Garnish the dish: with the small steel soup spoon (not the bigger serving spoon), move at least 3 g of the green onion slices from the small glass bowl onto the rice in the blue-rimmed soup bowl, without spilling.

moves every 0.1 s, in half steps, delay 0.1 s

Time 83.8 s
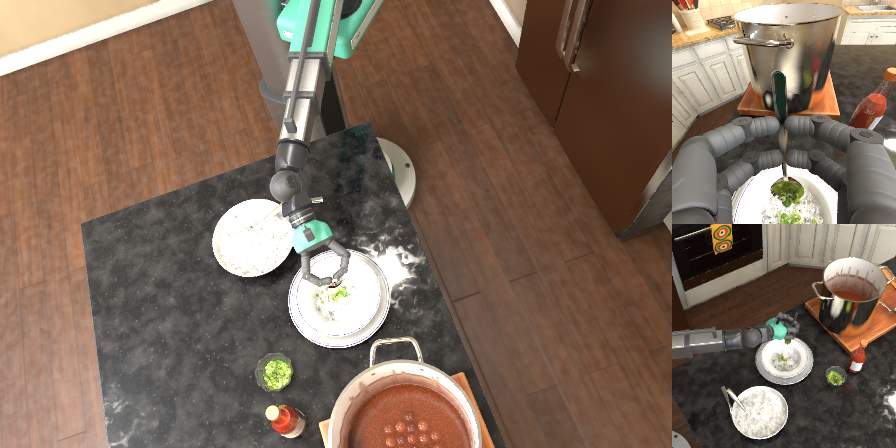C563 R449817362540543419410502457004t518489630i518509630m482508631r482491631e428790437

R500502500
R500510500e502510502
R500524500e502526502
R500540500e502538500
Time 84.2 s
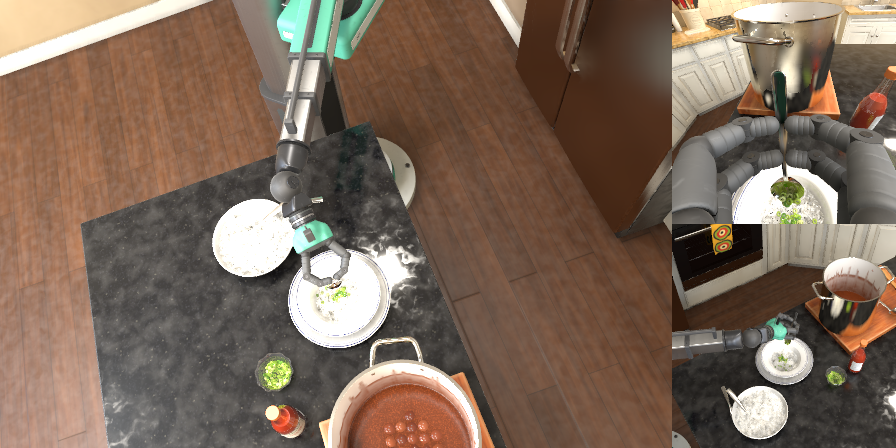C563 R449818362540543419410502457004t518489630i518509630m482508631r482491631e428791437

R500552500e502544498
R500556500e504544499
R500552500e502544498
R500550500e502542500
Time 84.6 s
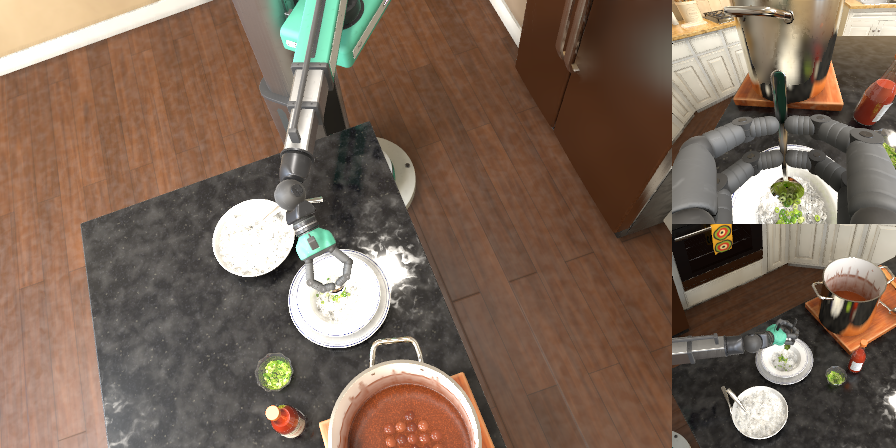C563 R449829362540544419410502457004t518489630i518509630m482508631r482491631e428800437

R500548500496500499500e502542500
R500548500e502542500
R500542502e502542502
R500528500e501536504
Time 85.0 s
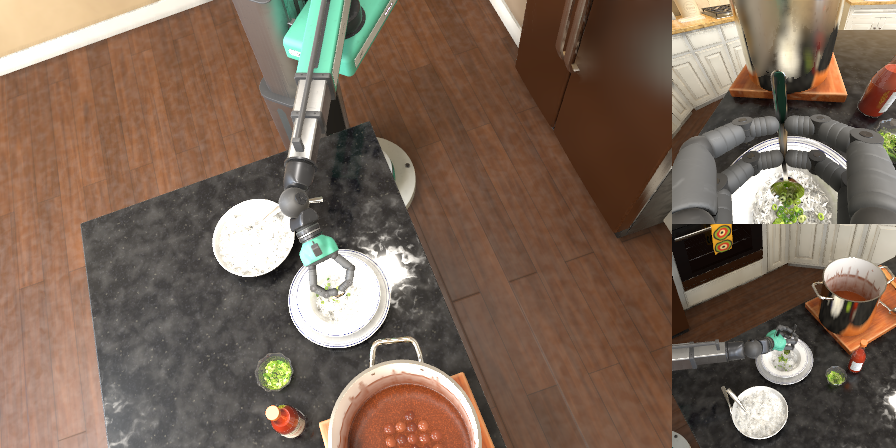C563 R449839362539544419410502457004t518489630i518509630m482508631r482491631e428810437

R500512500
hold
hold
hold
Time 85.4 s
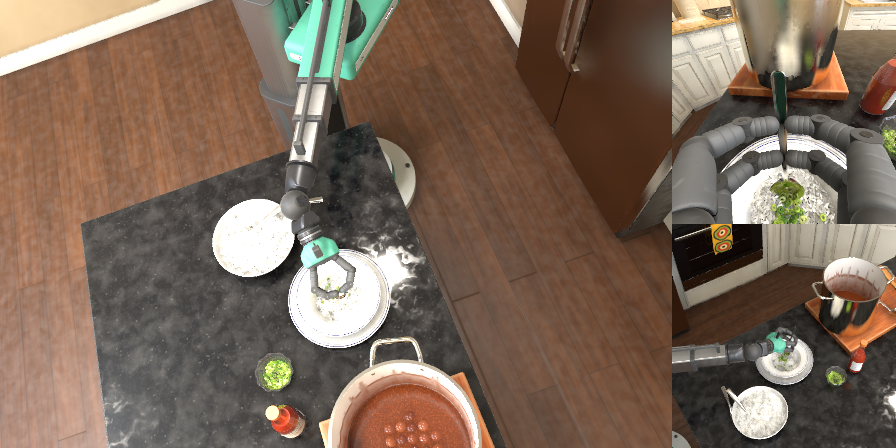C563 R449841362540543419410502457004t518489630i518509630m482508631r482491631e428815437

R500500502
R497490505495500497500
R494476511487500495500
R492462519481500492500
R491450525476500489500
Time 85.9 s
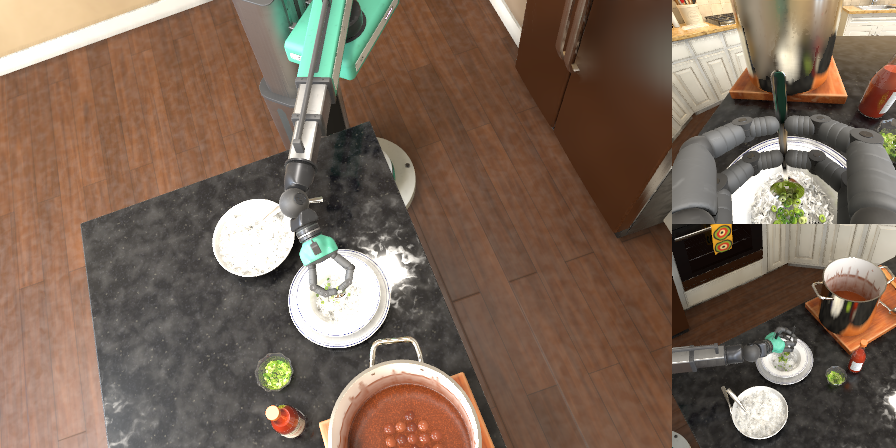C563 R449838364540538417410501457004t518489630i518509630m482508631r482491631e427815439

R488444526474500488500
R488442526472500488500
R488438526472500488500
R488438526472500488500
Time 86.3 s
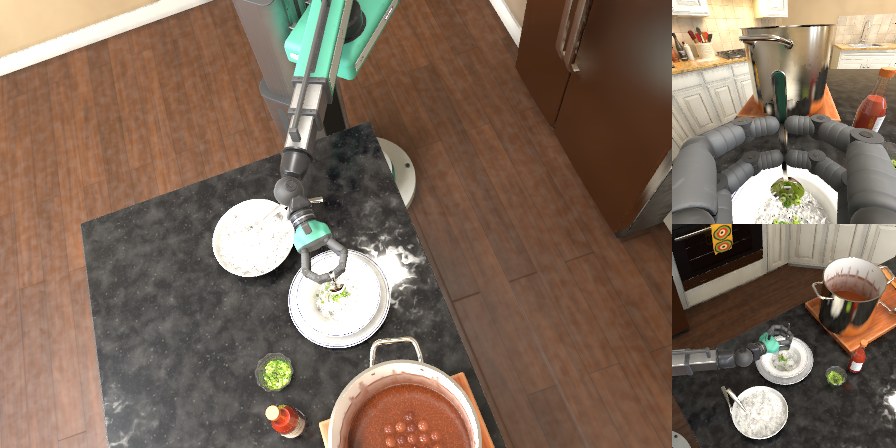C563 R447826369543519412410501456004t518489630i518509630m482508631r482491631e424815448

R488438526472500488500
R490438526472500488500
R490438526472500488500
R489438524472500488500
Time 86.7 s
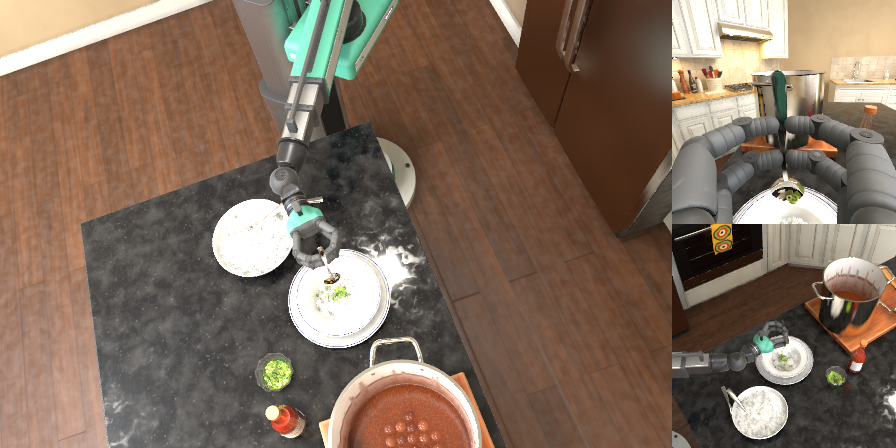C563 R444812375544496410410500456004t518489630i518509630m482508631r482491631e422815455

R489438524472500488500
R489444522474500488500
R492454517477500491500
R495466511483500492500
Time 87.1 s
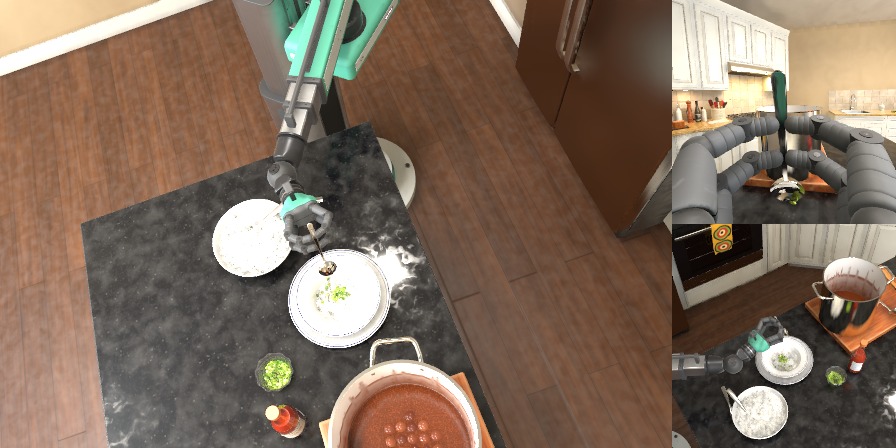C563 R442799380542475413410499457004t518489630i518509630m482508631r482491631e421815458

R498482508
R500494502
R500498500498500500500
hold
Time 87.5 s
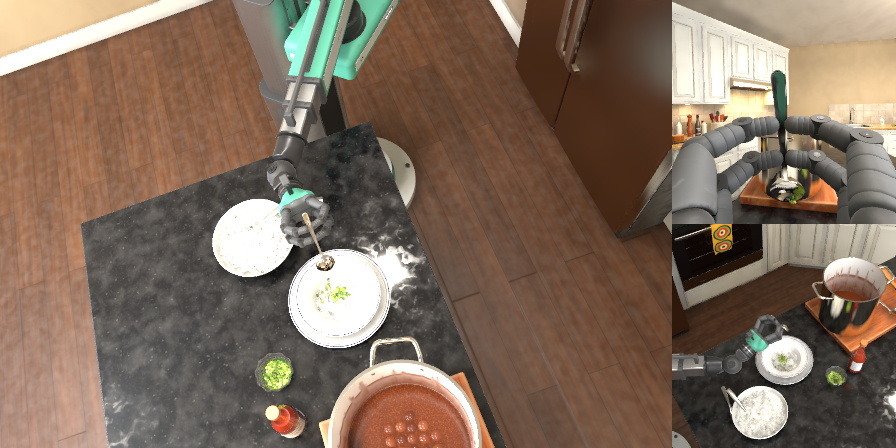C563 R441794382541467415410499457004t518489630i518509630m482508631r482491631e421815459

hold
hold
R500496500
R500484500e500484500
R500466500e500468500
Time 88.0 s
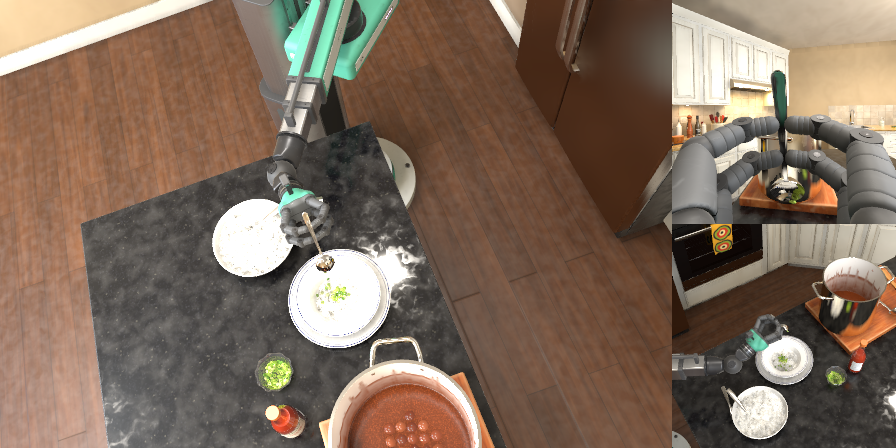C563 R441794382541466415410499457004t518489630i518509630m482508631r482491631e421815458

R500452500e500456498
R500444500e500456498
R500446500e500456498
R500450500e500458498
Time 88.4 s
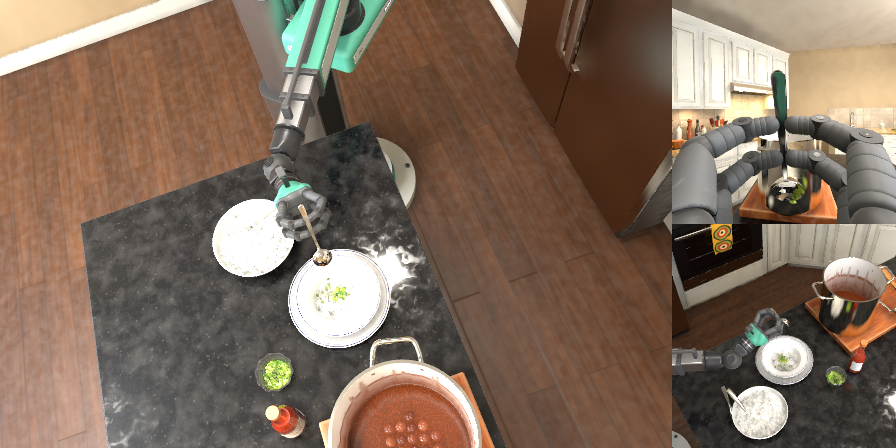C563 R441783382541465416410499457004t518489630i518509630m482508631r482491631e421806458

R500456500e500458500
R500470500e500464502
hold
hold
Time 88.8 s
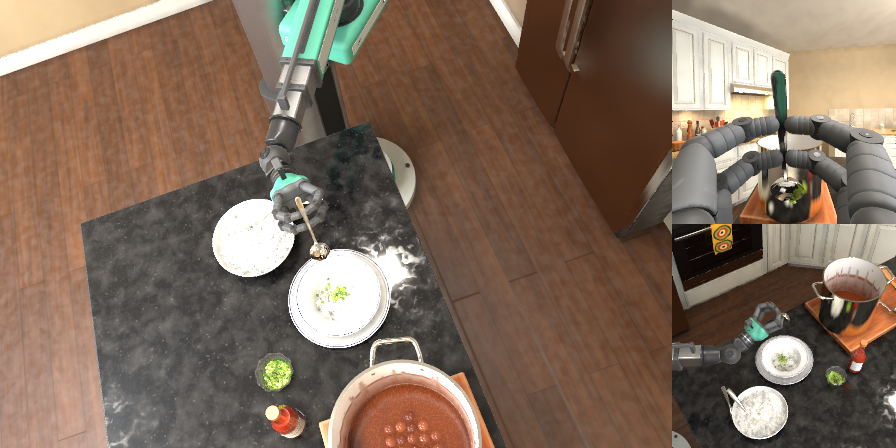C563 R441776382541466415410499457004t518489630i518509630m482508631r482491631e421797458

hold
Rt500504497i500496498m500496498
hold
R507502497502498500500
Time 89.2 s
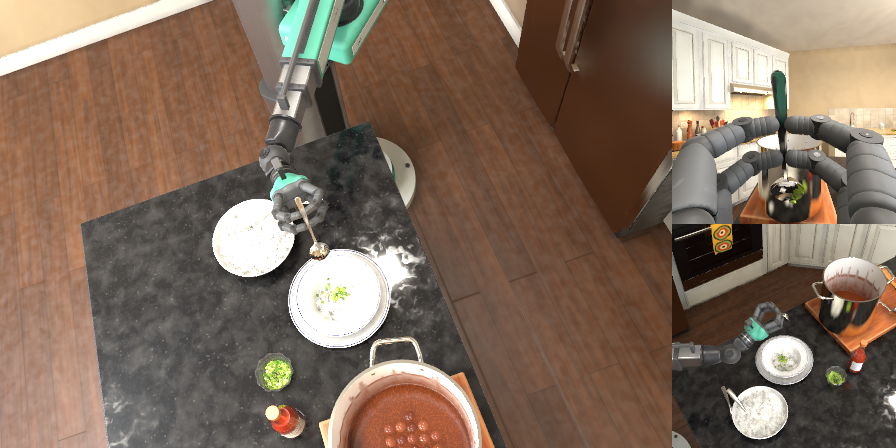C563 R441776382541466415410499457004t518489630i518509630m482508631r482491631e421797458

R522508495503494503500
R543518493507490506500
R563528491513482507500
R577538494516476510500
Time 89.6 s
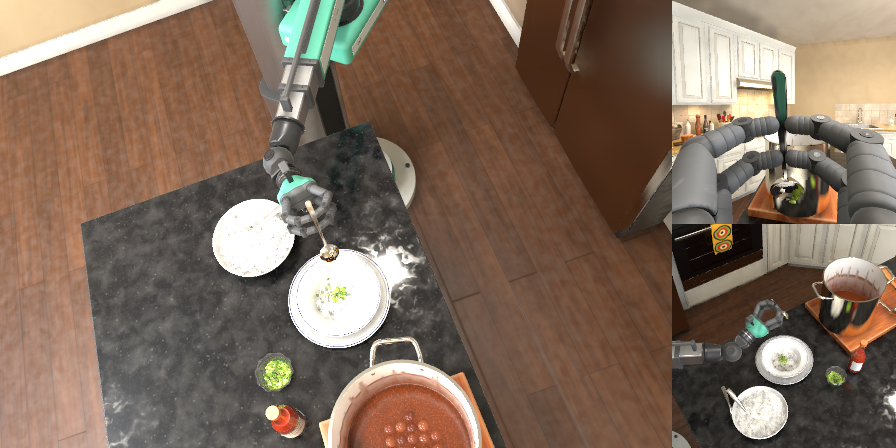C563 R448779381547471417413498451004t518489630i518509630m482508631r482491631e423797457

R582546500519474514500
R581552505521474517500
R578558507522474519500
R572562508522476521500
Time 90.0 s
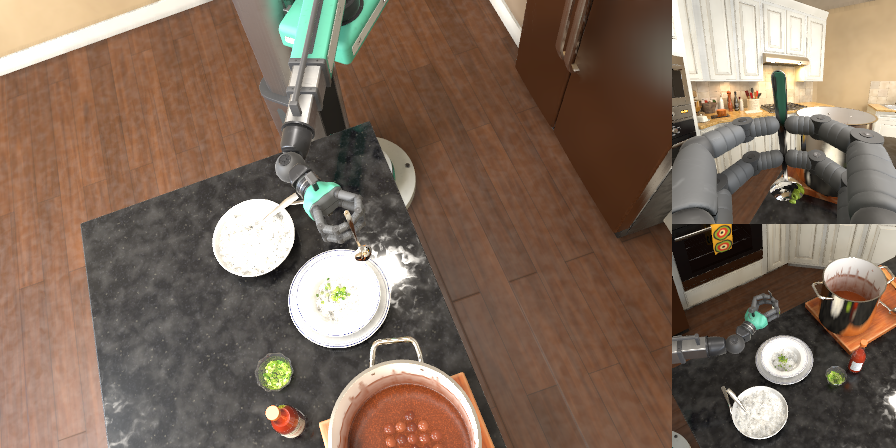C563 R466790381565489425424498435004t518489630i518509630m482508631r482491631e429797453

R566566508523478524500
R558568509523482526500
R553570512523482526500
R549568519521480527500
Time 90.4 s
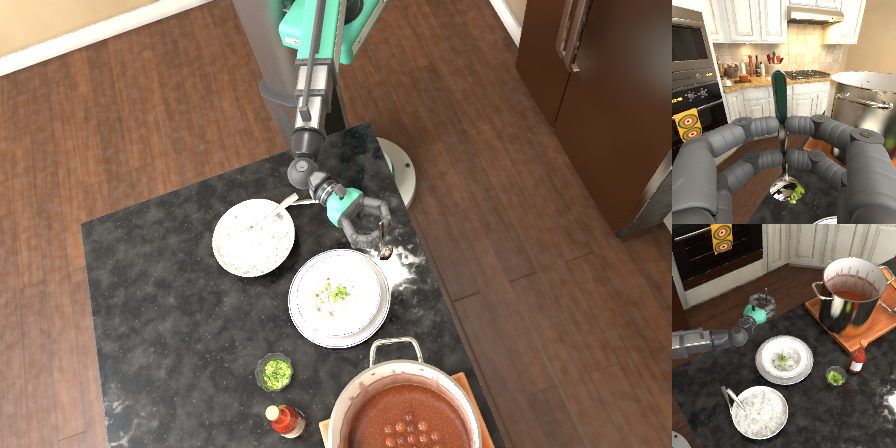C563 R481805384575513436435498424004t518489630i518509630m482508631r482491631e435797448

R545562526519478527500
R542560532517476526500
R535556534515474526500
R531552537513474523500
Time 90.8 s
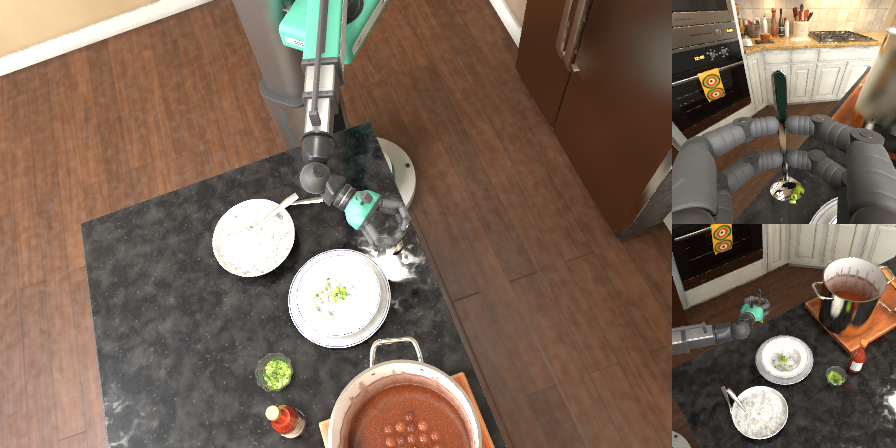C563 R491819390580536452450497414004t518489630i518509630m482508631r482491631e442797445

R528550539513472525500
R524548540511472525500
R516544540509472524500
R511540541507470524500
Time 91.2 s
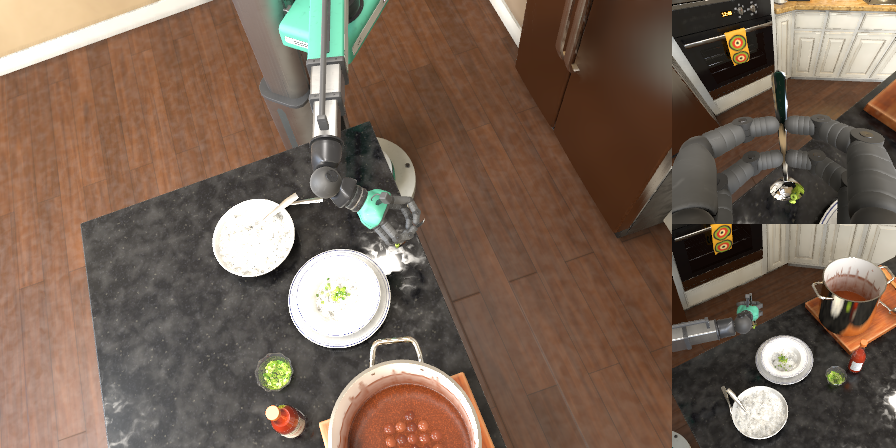C563 R496830399579554473469497405004t518489630i518509630m482508631r482491631e447797441

R508538539505470524500
R504538536503470523500
R501536535503468523500
R495532534501468523500
